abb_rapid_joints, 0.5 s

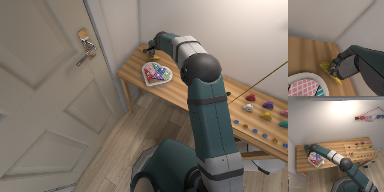R joints -48 55 67 21 0, 543 554 43, 0 0 -100, 67 74 0, 7, tips 15 34 124, 24 55 126, 6 57 126. Torso joints 487. Camera -8 212 689, 37 28 -89, 59 -80 0
MoveAbsJ [-47.7,54.9,66.7,21.3,0.1], vmax, fine, tool0;
g_MoveTo 6.8;
Set_thumb [15.5,34.3,124.4];
Set_index [23.6,55.5,125.8];
Set_middle [6.0,56.8,126.0];
Set_torso [487.0];

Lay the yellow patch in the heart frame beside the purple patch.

MoveAbsJ [-48.8,36.5,93.8,12.6,0.5], vmax, fine, tool0;
g_MoveTo 0.0;
Set_thumb [15.4,39.2,123.0];
Set_index [23.5,53.7,125.3];
Set_middle [5.8,53.0,124.5];
